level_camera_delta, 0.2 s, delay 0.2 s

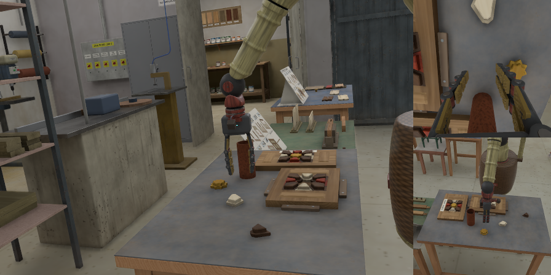R 73 396 1245, 1 100 0, -98 1 21, 56. Base. Camera 469, -2 22 98, 99 11 0

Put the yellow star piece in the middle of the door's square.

R424514530500492501500 B500500500
